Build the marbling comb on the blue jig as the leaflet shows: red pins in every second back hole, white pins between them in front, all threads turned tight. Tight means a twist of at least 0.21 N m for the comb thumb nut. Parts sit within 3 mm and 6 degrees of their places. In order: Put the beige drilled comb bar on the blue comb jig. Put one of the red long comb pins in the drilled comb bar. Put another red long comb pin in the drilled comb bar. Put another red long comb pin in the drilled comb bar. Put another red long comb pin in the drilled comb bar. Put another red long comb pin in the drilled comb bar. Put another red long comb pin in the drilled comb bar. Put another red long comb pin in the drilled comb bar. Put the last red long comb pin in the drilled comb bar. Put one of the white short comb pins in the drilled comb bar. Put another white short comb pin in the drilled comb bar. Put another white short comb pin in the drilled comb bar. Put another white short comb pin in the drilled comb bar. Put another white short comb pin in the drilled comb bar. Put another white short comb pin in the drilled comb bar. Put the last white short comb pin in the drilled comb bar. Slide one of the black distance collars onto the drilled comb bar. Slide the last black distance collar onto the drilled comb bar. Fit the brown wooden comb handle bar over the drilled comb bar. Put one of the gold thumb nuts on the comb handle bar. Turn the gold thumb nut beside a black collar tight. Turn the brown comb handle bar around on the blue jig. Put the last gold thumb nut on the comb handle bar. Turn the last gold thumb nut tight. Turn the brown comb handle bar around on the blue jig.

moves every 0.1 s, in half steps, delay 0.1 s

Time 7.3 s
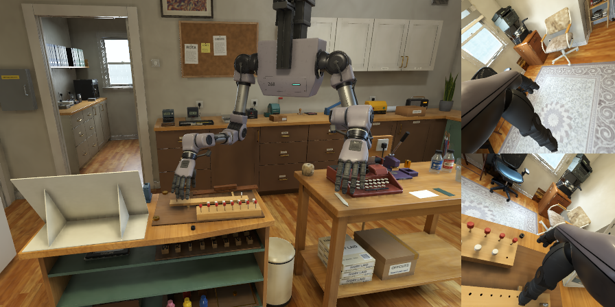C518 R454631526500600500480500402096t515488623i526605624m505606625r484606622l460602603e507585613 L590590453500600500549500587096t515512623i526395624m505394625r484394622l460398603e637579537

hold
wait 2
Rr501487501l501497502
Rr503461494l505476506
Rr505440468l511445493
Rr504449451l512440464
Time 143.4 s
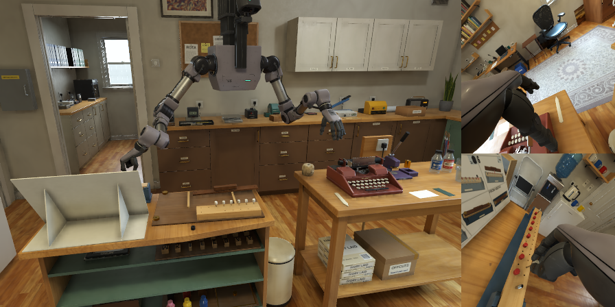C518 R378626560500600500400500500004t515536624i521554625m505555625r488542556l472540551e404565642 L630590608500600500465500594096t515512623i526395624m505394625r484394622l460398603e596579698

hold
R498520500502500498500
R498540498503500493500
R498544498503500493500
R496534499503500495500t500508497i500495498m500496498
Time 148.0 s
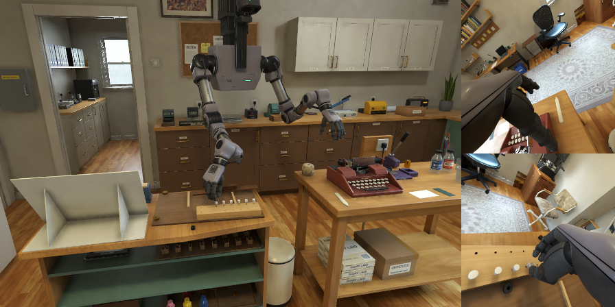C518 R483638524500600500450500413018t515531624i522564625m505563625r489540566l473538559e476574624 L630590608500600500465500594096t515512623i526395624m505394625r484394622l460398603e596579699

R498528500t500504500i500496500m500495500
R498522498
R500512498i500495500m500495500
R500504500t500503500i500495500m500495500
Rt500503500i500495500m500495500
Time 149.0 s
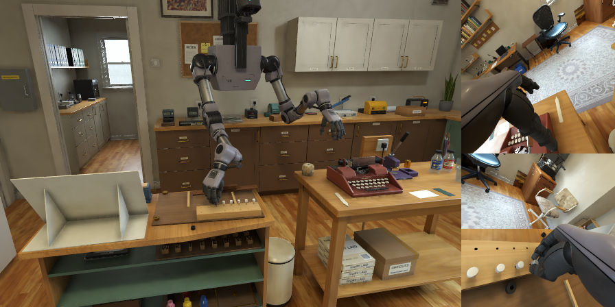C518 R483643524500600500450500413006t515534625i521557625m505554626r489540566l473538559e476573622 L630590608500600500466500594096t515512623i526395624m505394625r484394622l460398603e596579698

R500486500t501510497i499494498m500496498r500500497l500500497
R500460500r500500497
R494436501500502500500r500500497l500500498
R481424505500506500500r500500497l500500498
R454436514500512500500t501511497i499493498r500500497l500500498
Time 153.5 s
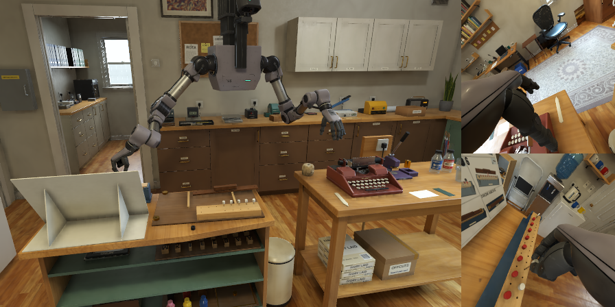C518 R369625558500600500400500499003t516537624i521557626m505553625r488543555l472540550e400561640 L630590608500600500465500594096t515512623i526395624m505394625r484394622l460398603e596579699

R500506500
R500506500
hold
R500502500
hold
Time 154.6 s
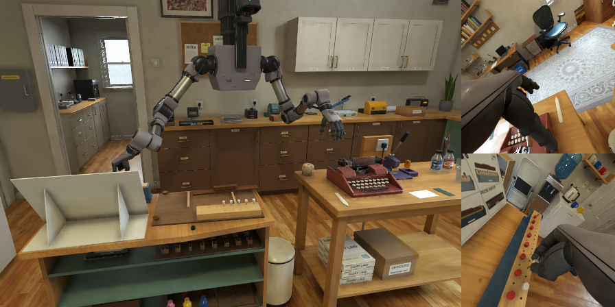C518 R369630558497600500400497500003t515537624i521556626m505553625r488543555l472540550e405564639 L630590608500600500465500594096t515512623i526395624m505394625r484394622l460398603e596579698

R502520500499500504500t500503499i500498499m500499500
R500508500t500499500i500501500m500501500
hold
Rt500499500
Rt500499500i500501500m500501500
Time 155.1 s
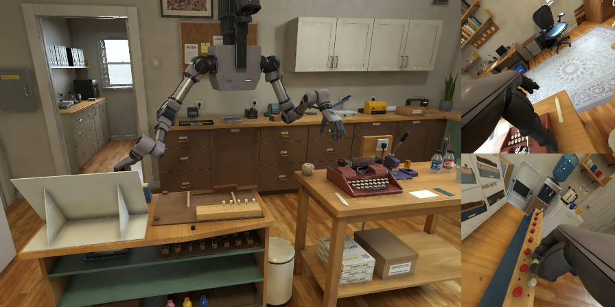C518 R369635558493600499400493500006t515535624i521558626m505554625r488543555l472540550e409567638 L630590608500600500466500594096t515512623i526395624m505394625r484394622l460398603e596579698

Rt500497500i500503500m500503500
Rt500495500i500504500m500505500
Rt500494500
Rt500496500i500499500m500500499
R502482500t500494501i500502500m500503500r500499503l500499502
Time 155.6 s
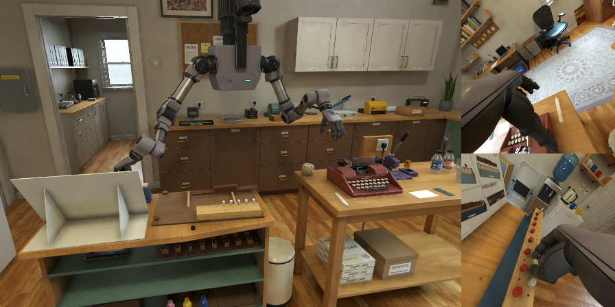C518 R369635558493600499400493500014t515532624i522562626m505559625r488543555l472540550e409567638 L630590608500600500465500594096t515512623i526395624m505394625r484394622l460398603e596579699

R504454499m500504500r500499505l500499504
R519432495500494500500t500499501r500499505l500499504
R545430488502486500500t500502500r500499505l500499505
R574452479502478500500t500503500r500499505l500499504
R595480474502474498500r500499504l500499504
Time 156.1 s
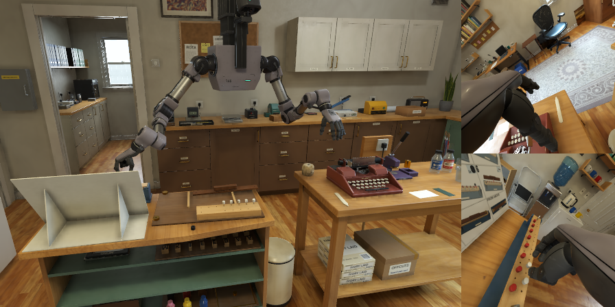C518 R374623557493600498400493495020t515528625i522564626m505563625r488542561l473539555e404564641 L630590608500600500466500594096t515512623i526395624m505394625r484394622l460398603e596579699

R607500472502470498500r500499503l500499503
R608506469502468498500
R610508469502468498500
R610508469502468498500
R609510471502470498500
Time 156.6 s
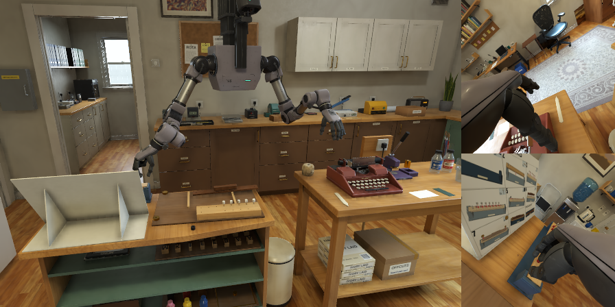C518 R405622549495600498406495465018t515530625i522564626m505563625r489540566l473538560e423576640 L630590608500600500465500594096t515512623i526395624m505394625r484394622l460398603e596579698

R607510472500470498500
R610508469500468498500
R610508469500468498500
R610508469502468498500
R609508471502468498500
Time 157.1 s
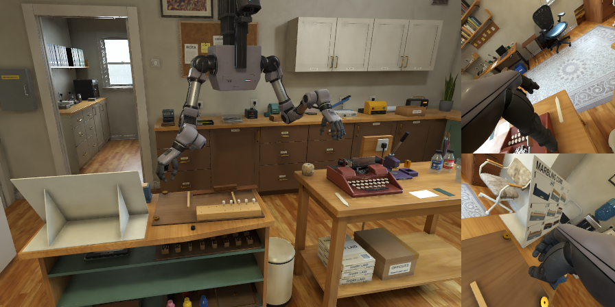C518 R431624542497600498418496442018t515530625i522564626m505563625r489540566l473538560e441581638 L630590608500600500465500594096t515512623i526395624m505394625r484394622l460398603e596579698

R607508472500470498500
R609508471500470498500
R608508469502468498500
R606508470502468498500
R604508470500470498500
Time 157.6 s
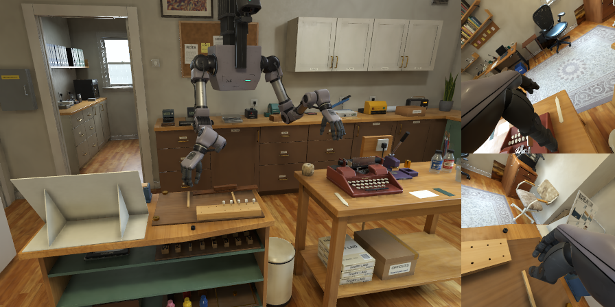C518 R463626533498600499441499419018t515530625i522564626m505563625r489540566l473538560e465580633 L630590608500600500465500594096t515512623i526395624m505394625r484394622l460398603e596579698

R611508471500468498500
R601514473502470498500
R587526475502474498500
R560538484500484498500
R531546493500492498500
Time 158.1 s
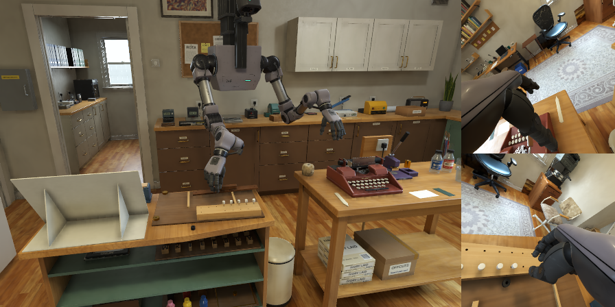C518 R487630526499600500462500407018t515530625i522564626m505563625r489540566l473538560e477575628 L630590608500600500465500594096t515512623i526395624m505394625r484394622l460398603e596579698

R508540499
R498520500
R498506500
hold
R500502500
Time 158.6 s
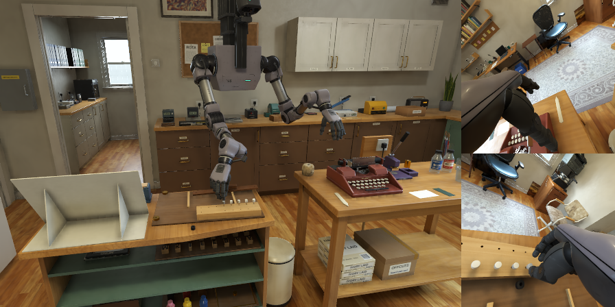C518 R492637525500600500466500406018t515530625i522564626m505563625r489540566l473538560e479574626 L630590608500600500465500594096t515512623i526395624m505394625r484394622l460398603e596579698

hold
hold
R500502500
R500514500
R500524500t500502500i500496500m500499501
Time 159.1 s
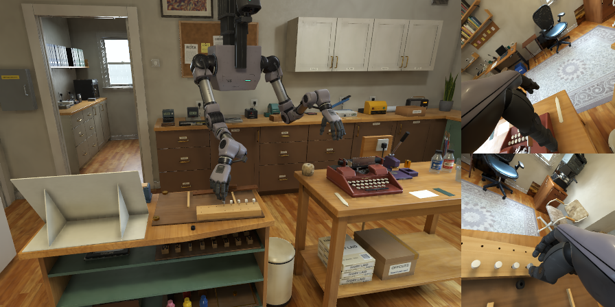C518 R492638525500600500466500406018t515530625i522564626m505563625r489540566l473538560e479574626 L630590608500600500465500594096t515512623i526395624m505394625r484394622l460398603e596579699

R500526500t500506500i499493500m500496501
R500524500498498500500m500495500
R500514500t500505499i499493499m500494499
R500506500500500500500t500505499i499493499m500494499
R500500500t499500500i500498500m500495500
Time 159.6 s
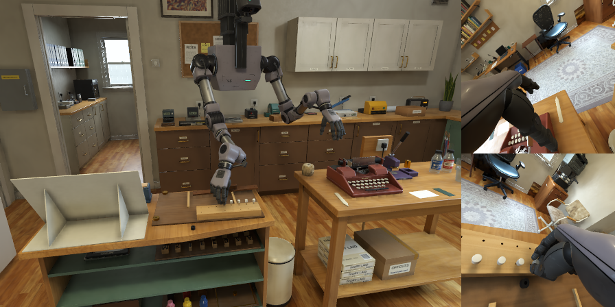C518 R492643525500600500466500406006t515535624i521556626m505557625r489540566l473538560e479573624 L630590608500600500465500594096t515512623i526395624m505394625r484394622l460398603e596579698

Rt500503499i500498499m500499499
Rt501509497i500497498m500498498r500500498l500500498
Rt502513496i500495498m500497498r500500497
R500496500t501509497i500496498m500497498l500500497
R500472500i500495498m500496498r500500497
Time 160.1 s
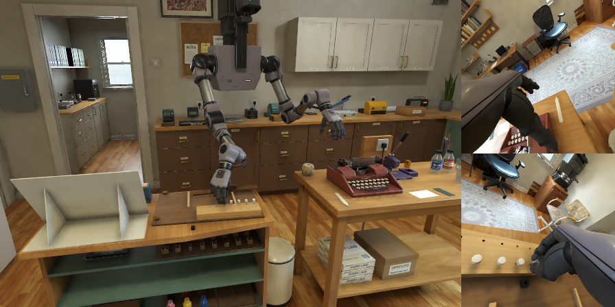C518 R492643525500600500466500406004t516537624i521555625m505557625r489540564l473538558e479573624 L630590608500600500465500594096t515512623i526395624m505394625r484394622l460398603e596579699

R498444500r500500497l500500498
R484426503500504500500t500508497l500500498
R465428508500510500500t500510497i500494498m500495498r500500497l500500498
R434448515500518500500t501511497l500500498
R406472522502524500500m500494497r500501497l500501498
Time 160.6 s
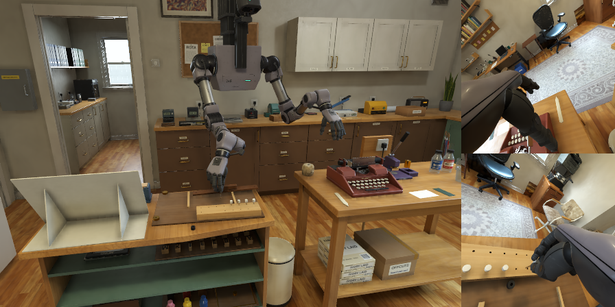C518 R487628526501600499461499408003t515537624i521555625m505557625r489540559l473538555e477576628 L630590608500600500466500594096t515512623i526395624m505394625r484394622l460398603e596578699

R393486526502528502500t501511496l500501498
R391488525500530502500i499494498l500501498
R393490524500530500500r500501499
R393490524500528500500
R389490525500528502500r500501499l500501499
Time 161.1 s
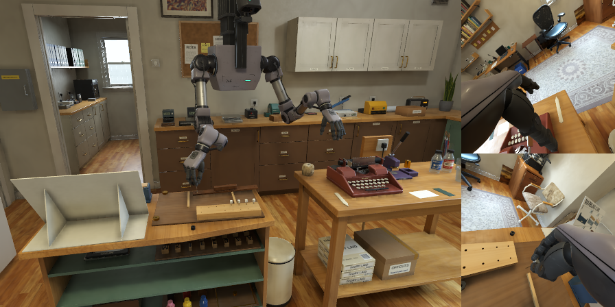C518 R459624533501600499439500421003t515537624i521555625m505556625r488542557l473539552e461580633 L630590608500600500466500594096t515512623i526395624m505394625r484394622l460398603e596578699

R391488527500530502500
R391488527502530500500
R393488524502528500500
R395490524500528502500
R395490524500530502500
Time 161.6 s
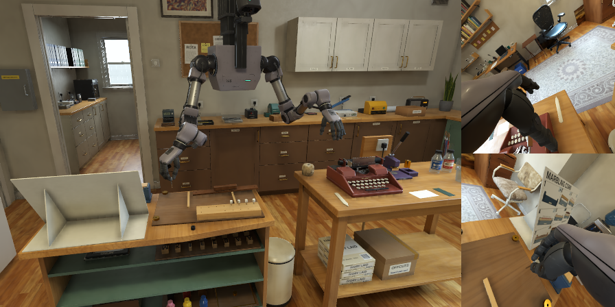C518 R429621540500600500420500440003t515537624i521555625m505556625r488542556l472540551e440580636 L630590608500600500466500594096t515512623i526395624m505394625r484394622l460398603e596578699

R393490526500530500500
R393488524500528500500
R393488526500528500500
R391488527502528500500
R395488524502528500500
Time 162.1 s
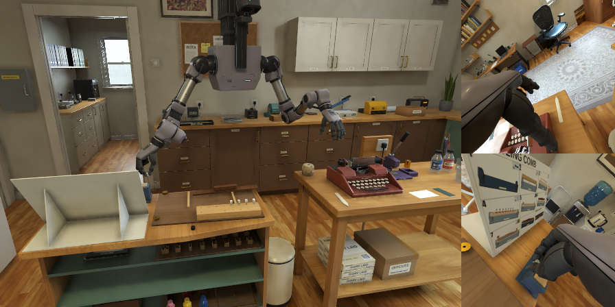C518 R401618547501600499407500463003t515537624i521555625m505556625r488542556l472540551e417572639 L630590608500600500466500594096t515512623i526395624m505394625r484394622l460398603e596578699

R393488524500530502500
R391488525500530502500
R393490526500528500500
R398496523500526500500
R410506521500524500500
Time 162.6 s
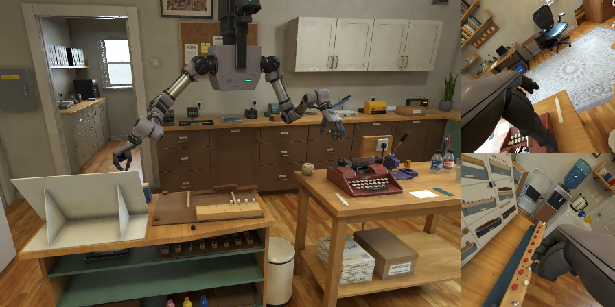C518 R372615554500600499401500489003t515537624i521555625m505556625r488542556l472540551e398558639 L630590608500600500466500594096t515512623i526395624m505394625r484394622l460398603e596578699

R440528514500516500500
R471542507500508502500
R492538503
R500522500
R500510500
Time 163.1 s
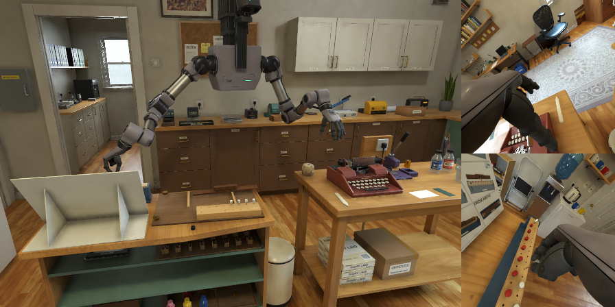C518 R361623556500600500400500500003t515538624i521555625m505556625r488542556l472540551e398557637 L630590608500600500465500594096t515512623i526395624m505394625r484394622l460398603e596579699

R502506500500500500500
R502504500
R500504500
hold
hold
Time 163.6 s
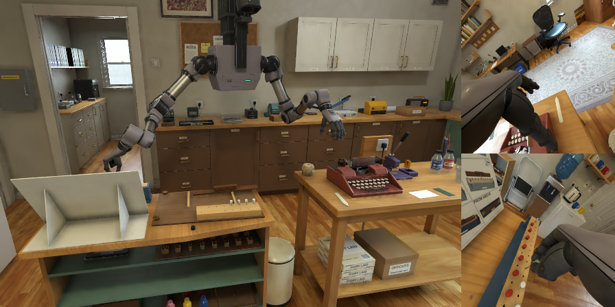C518 R361624556500600500400500500003t515538624i521555625m505556625r488542556l472540551e399558637 L630590608500600500465500594096t515512623i526395624m505394625r484394622l460398603e596579698

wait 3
R498502502
R496504503
R496504503
R498504500
hold
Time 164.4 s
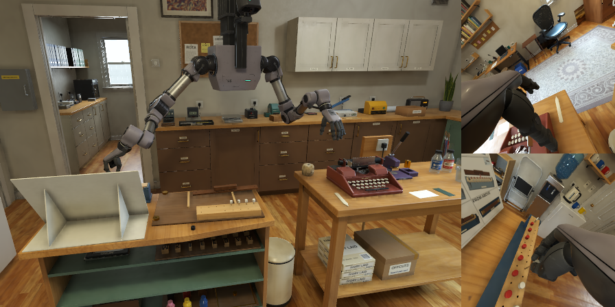C518 R360625557500600500400500500003t515538624i521555625m505556625r488542556l472540551e399558637 L630590608500600500465500594096t515512623i526395624m505394625r484394622l460398603e596579699

R500502500
R500506500
R500508500
hold
hold
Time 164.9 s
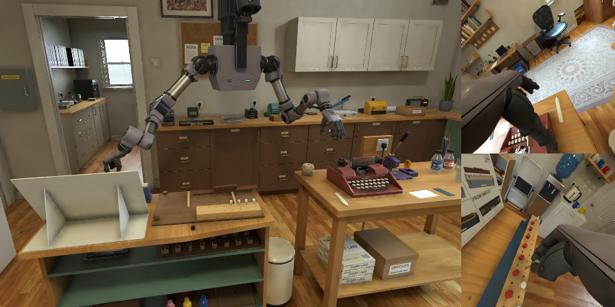C518 R360626557500600500400500500003t515538624i521555625m505556625r488542556l472540551e400559637 L630590608500600500465500594096t515512623i526395624m505394625r484394622l460398603e596579699

R500500500
hold
R500504500
R502520498505500503500
R503538495507500505500
R505542495507500505500
R504536497507500505500t500508497i500495498m500495498r500501500
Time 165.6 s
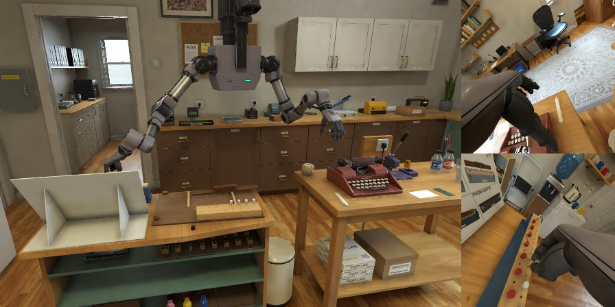C518 R360630556498600502400498500003t515538624i521555625m505556625r488542556l472540551e405562634 L630590608500600500465500594096t515512623i526395624m505394625r484394622l460398603e596579698

R502520498t500503499i500498499m500498499r500501500
R502508498t500499500i500501500m500501500r500499500
Rr500499500
Ri500501500m500501500
Rt500499500i500501500m500501500
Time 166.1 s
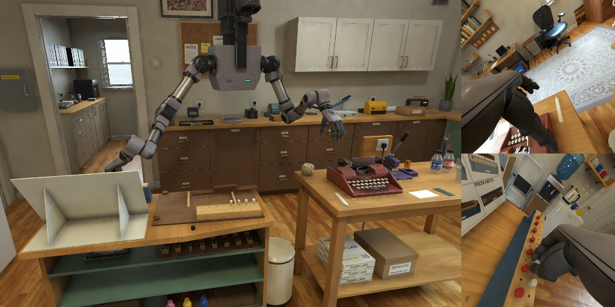C518 R361635556496600506400496499006t515536624i521556625m505558625r488542556l472540551e411564629 L630590608500600500466500594096t515512623i526395624m505394625r484394622l460398603e596579698

Rt500497500i500503500m500503500
Rt500496500i500503500
Rt501498500i500501500m500500499
R502480500t501495501i500503500m500502500
R506450499500498500500t500494501i500504500r500499505l500499504
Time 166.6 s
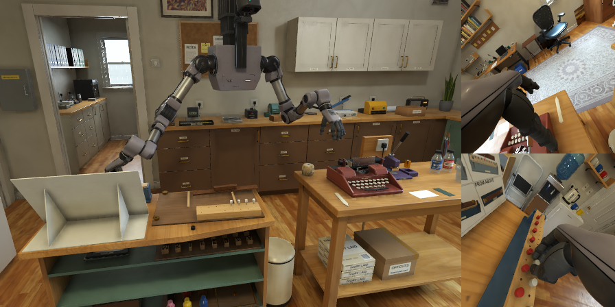C518 R361635556496600505400496500011t515534623i521559625m505561625r488542556l472540551e411564629 L630590608500600500465500594096t515512623i526395624m505394625r484394622l460398603e596579699

R531444493500490500500t500496501i500504500r500498506l501498505
R569458486502478498500t499499500m500501500r500498506l501498506
R598480481502468498500m500501500r500499505l500499505
R606494478500466498500i500501500r500500504
R612502477500464498500
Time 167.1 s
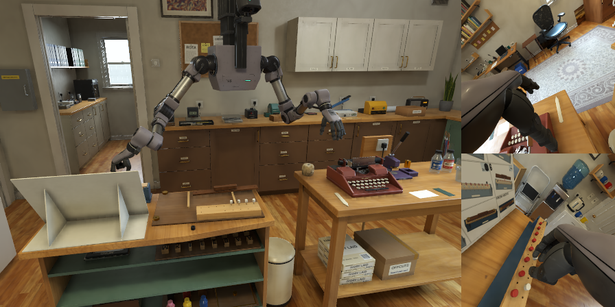C518 R376625553496600505402497482018t515530624i522563625m505563625r489540564l473537558e408566637 L630590608500600500465500594096t515512623i526395624m505394625r484394622l460398603e596579698

R610504477500464498500
R612504477499464496500r500500501
R609504475499464496500
R609504475500464498500
R612504477500464498500
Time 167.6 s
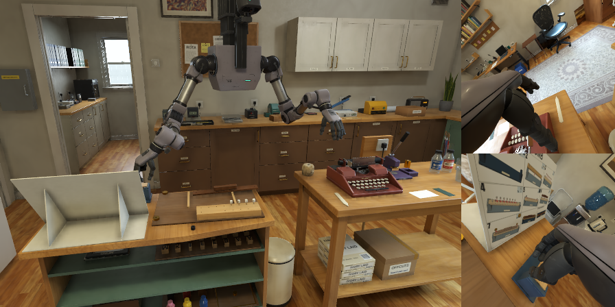C518 R403625547496600503411498454019t515530624i522564625m505563625r489540566l473538559e420574639 L630590608500600500465500594096t515512623i526395624m505394625r484394622l460398603e596579698

R612502477500464498500
R610502477500464498500
R608504478499464496500
R610504477499464496500
R612504477500464498500
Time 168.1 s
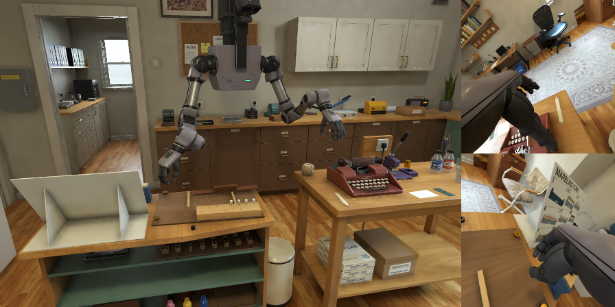C518 R433626541497600502432499427019t515530624i522564625m505563625r489540566l473538559e439581639 L630590608500600500465500594096t515512623i526395624m505394625r484394622l460398603e596579698

R612504477500464498500
R612504477499464496500
R608504478499466496500
R610502477498466498500
R610502477498464498500
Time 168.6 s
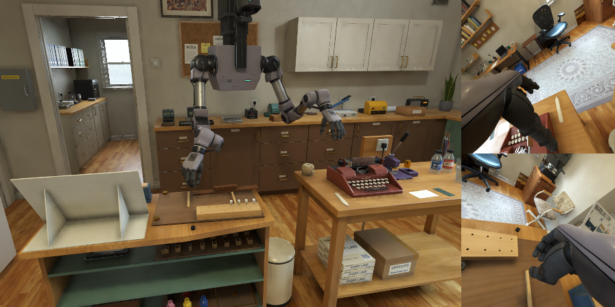C518 R462627535498600501459500409019t515530624i522564625m505563625r489540566l473538559e459582637 L630590608500600500465500594096t515512623i526395624m505394625r484394622l460398603e596579698

R608504478499464496500
R608504478499464496500
R600510479500468498500
R590524481500472498500
R561536488500480498500
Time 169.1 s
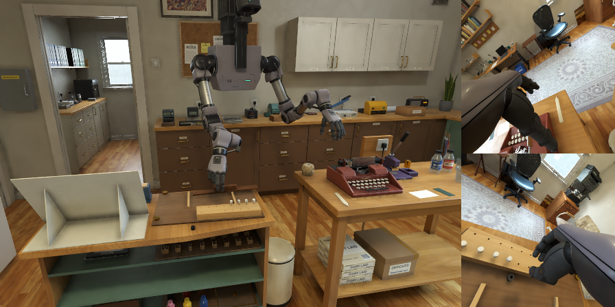C518 R491629529499600500491500400019t515530624i522564625m505563625r489540566l473538559e475578632 L630590608500600500465500594096t515512623i526395624m505394625r484394622l460398603e596579698

R528544495500490498500
R506538499
R500518500
R500506500
hold
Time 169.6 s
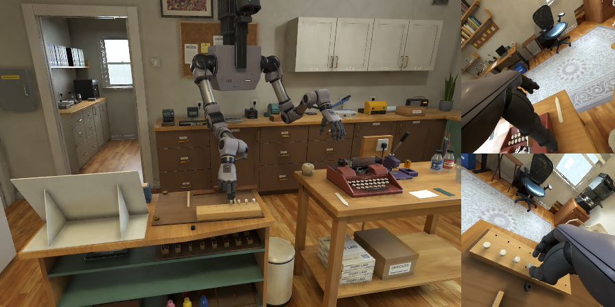C518 R500637527500600500500500400019t515530624i522564625m505563625r489540566l473538559e479575628 L630590608500600500465500594096t515512623i526395624m505394625r484394622l460398603e596579698

R498502500
hold
hold
R500514500
R500526500t500501500i500499500m500499500
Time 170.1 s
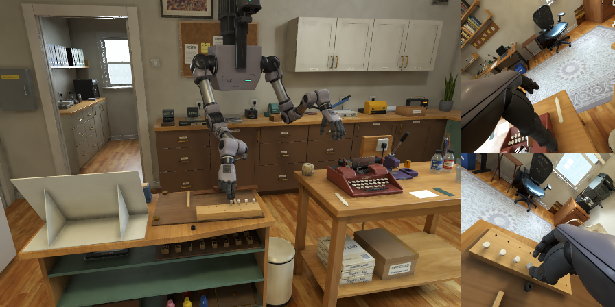C518 R500637527500600500500500400019t515530624i522564625m505563625r489540566l473538559e479575628 L630590608500600500465500594096t515512623i526395624m505394625r484394622l460398603e596579699

R500528500t500504500i500495500m500495500
R500522500
R500514500t500504500i500495500m500495500
Rt500504500i500495500m500495500
Ri500495500m500495500
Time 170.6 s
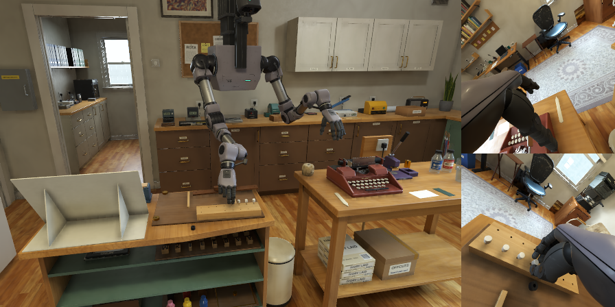C518 R500643527500600500500500400010t515534624i521559625m505558625r489540566l473538559e479574627 L630590608500600500465500594096t515512623i526395624m505394625r484394622l460398603e596579698

Rt500499500i500498500m500495500
Rt500501500m500499500
Rt501506499i500497499m500499499r500500499
R500496500t501512497i500495498m500498498r500500497l500500498
R502472500m500497498
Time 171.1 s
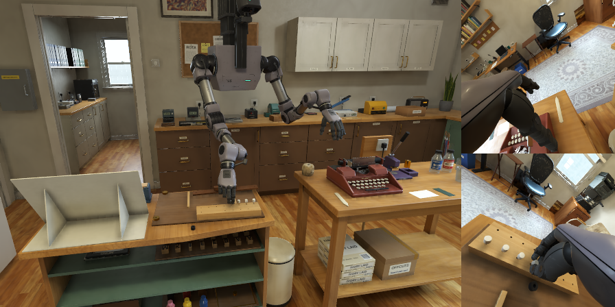C518 R500643527500600500500500400006t515534625i521556626m505555626r489540566l473538559e479574627 L630590608500600500465500594096t515512623i526395624m505394625r484394622l460398603e596579698

R498444500i499493498m500495498r500500497l500500497
R482428503500506500500r500500497
R459428509500512500500t501510497l500500498
R427446514500522500500t501512496i499493497m500495497r500500497l500500498
R402474519500530500500t501513496i499492497m500494497r500501497l500500498
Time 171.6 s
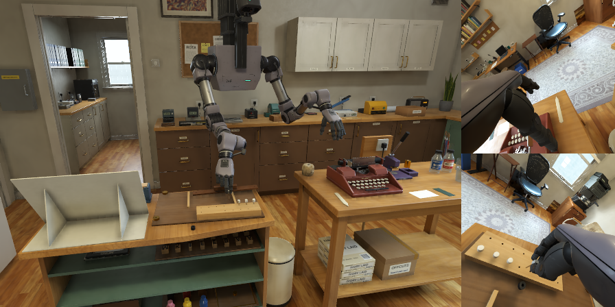C518 R496629527500600500496500400004t515536624i521556626m505554625r489540561l473538556e477577631 L630590608500600500466500594096t515512623i526395624m505394625r484394622l460398603e596578699

R390488521502532502500l500501498
R388490521502534502500r500501497l500501498
R388490519500534500500r500501498l500501498
R386492519500534500500
R390490521500534502500t502512496i499493498m500495498r500501499l500501499
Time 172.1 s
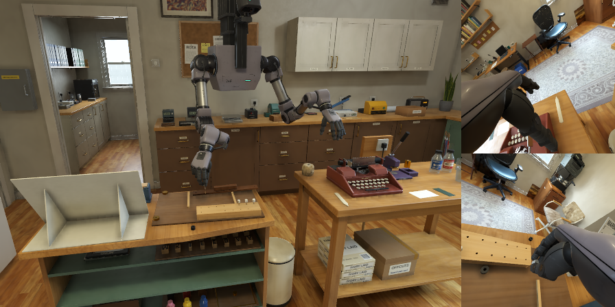C518 R468624533501600500467500406003t514536624i521556626m505554625r488541557l473539552e461581636 L630590608500600500466500594096t515512623i526395624m505394625r484394622l460398603e596578699

R388490521500534502500t502510497r500501499l500501499
R390490521502534500500i499494498m500496498r500501499
R388490521502534500500i499493497l500501499
R388488521500534502500t501511496m500495498
R390490521500534502500
